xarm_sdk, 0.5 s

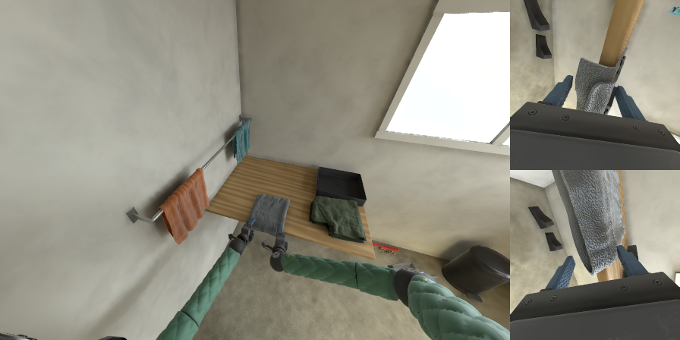R 745 -47 768, 94 -1 -34, 33 -5 94, 78. L 776 124 765, 91 -26 -34, 33 -6 94, 78. Base. Head 9 37. Camera 148 13 1705, 78 12 -61, 15 -99 0
right.set_servo_cartesian([744.5, -46.8, 768.4, 109.6, -2.5, 88.2])
right.set_gripper_position(601)
left.set_servo_cartesian([776.2, 124.0, 765.1, 109.7, 2.0, 74.8])
left.set_gripper_position(602)
base.move(0.0, 0.0, 0.0)
head.move(8.6, 37.2)

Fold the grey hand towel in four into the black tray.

right.set_servo_cartesian([741.2, -46.2, 782.2, 109.7, -2.5, 88.3])
right.set_gripper_position(315)
left.set_servo_cartesian([772.8, 124.2, 782.9, 110.0, 2.1, 74.8])
left.set_gripper_position(310)
base.move(0.1, 0.0, 0.0)
